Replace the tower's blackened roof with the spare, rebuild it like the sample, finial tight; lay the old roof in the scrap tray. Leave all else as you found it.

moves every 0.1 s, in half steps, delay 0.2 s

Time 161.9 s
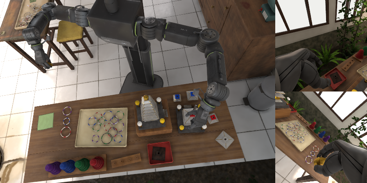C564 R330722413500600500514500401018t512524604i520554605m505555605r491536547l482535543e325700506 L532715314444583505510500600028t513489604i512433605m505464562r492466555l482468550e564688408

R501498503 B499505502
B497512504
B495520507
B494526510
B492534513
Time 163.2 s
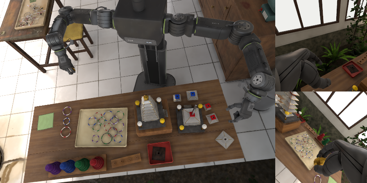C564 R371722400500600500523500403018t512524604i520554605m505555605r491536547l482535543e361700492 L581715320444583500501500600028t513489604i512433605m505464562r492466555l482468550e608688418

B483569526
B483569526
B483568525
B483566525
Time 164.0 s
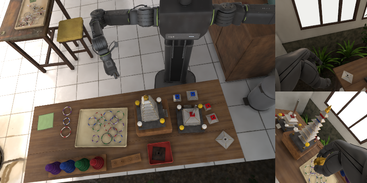C564 R444721388500600500537500407018t512524604i520554605m505555605r491536547l482535543e416700477 L664715340444583492485500599028t513489604i512433605m505464562r492466555l482468550e671688440

B489546517
B491540515
B492533512
B493526510
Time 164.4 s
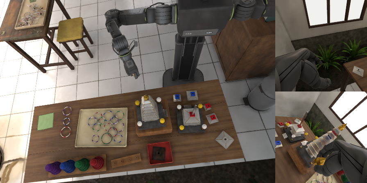C564 R471721386500600500542500409018t512524604i520554605m505555605r491536547l482535543e438700474 L693716351445583488480500598028t513489604i512433605m505464562r492466555l482468550e694688451

B495519507
B498512504
hold
hold
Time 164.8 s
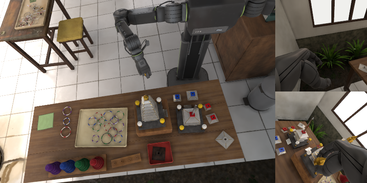C564 R485721386500600500545500411018t512524604i520554605m505555605r491536547l482535543e449700473 L708716357445583487477500597028t513489604i512433605m505464562r492466555l482468550e707688457

hold
hold
hold
hold
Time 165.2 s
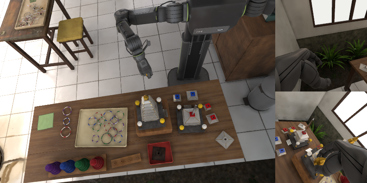C564 R486721386500600500545500411018t512524604i520554605m505555605r491536547l482535543e450700472 L709715357446583487477500597028t513489604i512433605m505464562r492466555l482468550e708688457

hold
hold
hold
hold
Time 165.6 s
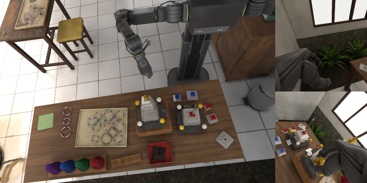C564 R486721386500600500545500411018t512524604i520554605m505555605r491536547l482535543e450700472 L709715358446583487477500597028t513489604i512433605m505464562r492466555l482468550e708688457

L498498504
hold
hold
L513476506
L522450504
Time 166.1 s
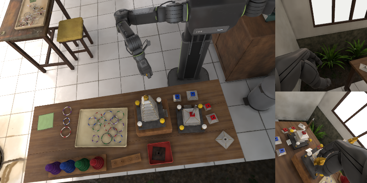C564 R486721386500600500545500411018t512524604i520554605m505555605r491536547l482535543e450700472 L709715358446583487477500597028t513489604i512433605m505464562r492466555l482468550e708688457

L519426493500498500500
L499418478500496500500
L462430454499492502500
L426450435499490502500
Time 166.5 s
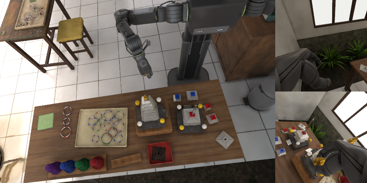C564 R486721386500600500545500411018t512524604i520554605m505555605r491536547l482535543e450700472 L712710358446583487477500597028t513489604i512433605m505464562r492466555l482468550e708687456

L397482426499488502500
L382508426497486501500
L377534432497486503500
L379550438497486503500
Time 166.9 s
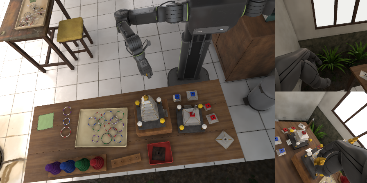C564 R486721386500600500545500411018t512524604i520554605m505555605r491536547l482535543e450700472 L705701350446582485473500596028t513489604i512433605m505464562r492466555l482468550e707685449

Rt502512496 L380564445497486503500
L383574448498486504500e487502457
L387584454498486504500
L389588460498486504500
